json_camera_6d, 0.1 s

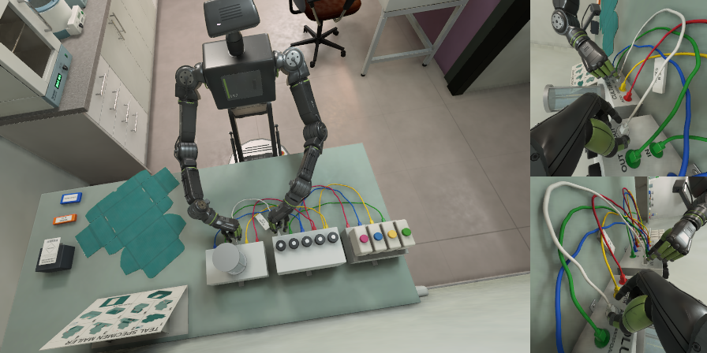R -136 279 1106, 20 90 39, 97 -23 2, 14, tips 15 27 124, 15 67 125, 7 44 71, -10 41 65, -21 39 58. L 63 229 1056, 16 90 40, 99 -16 -3, 13, tips 15 -27 125, 15 -67 125, 6 -43 73, -10 -41 64, -21 -39 59. Base. Camera 1175, -7 -42 -91
{"right": {"position": [-0.136, 0.279, 1.106], "rotation": [-0.110, -0.379, 0.919, 0.973, -0.229, 0.022], "gripper": 0.014, "thumb": [0.015, 0.027, 0.124], "index": [0.015, 0.067, 0.125], "middle": [0.007, 0.044, 0.071], "ring": [-0.010, 0.041, 0.065], "little": [-0.021, 0.039, 0.058]}, "left": {"position": [0.063, 0.229, 1.056], "rotation": [-0.036, -0.401, 0.915, 0.987, -0.158, -0.030], "gripper": 0.013, "thumb": [0.015, -0.027, 0.125], "index": [0.015, -0.067, 0.125], "middle": [0.006, -0.043, 0.073], "ring": [-0.010, -0.041, 0.064], "little": [-0.021, -0.039, 0.059]}, "base": [0.000, 0.000, 0.000]}

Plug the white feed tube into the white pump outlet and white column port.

{"right": {"position": [-0.163, 0.248, 1.096], "rotation": [-0.110, -0.380, 0.918, 0.973, -0.230, 0.021], "gripper": 0.014, "thumb": [0.016, 0.026, 0.124], "index": [0.015, 0.067, 0.125], "middle": [0.007, 0.044, 0.072], "ring": [-0.010, 0.041, 0.065], "little": [-0.021, 0.039, 0.059]}, "left": {"position": [0.077, 0.190, 1.045], "rotation": [-0.036, -0.402, 0.915, 0.987, -0.159, -0.031], "gripper": 0.013, "thumb": [0.016, -0.027, 0.124], "index": [0.015, -0.067, 0.125], "middle": [0.006, -0.044, 0.074], "ring": [-0.010, -0.040, 0.065], "little": [-0.021, -0.039, 0.060]}, "base": [0.000, 0.000, 0.001]}
